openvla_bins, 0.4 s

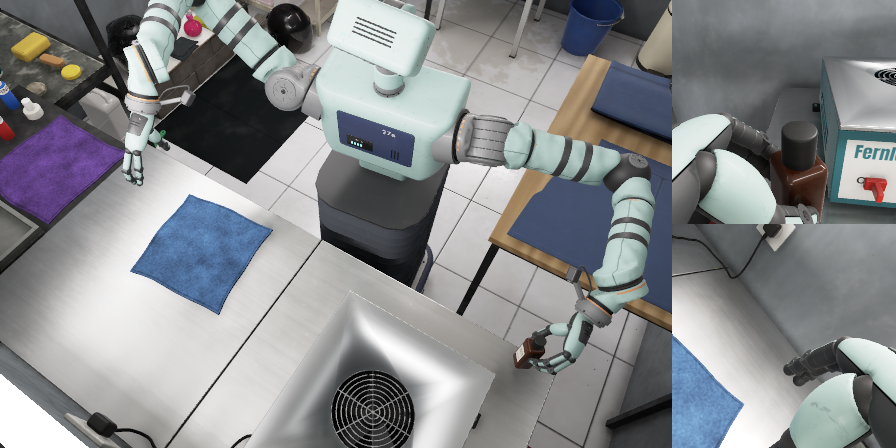R -380 -125 1014, 1 53 85, -43 77 -48, 81, tips 13 -10 103, 18 89 104, 3 90 105. L 378 243 941, -70 36 61, 9 -81 58, 26, tips 13 -20 104, 17 -58 105, 3 -58 105. Base. Camera 1051, -1 -53 -85

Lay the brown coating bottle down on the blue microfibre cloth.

128 128 128 128 128 128 255 128 128 128 128 128 128 128 128 128 95 83 119 108 154 173 34 128 127 127 128 129 128 128 128 128 128 128 128
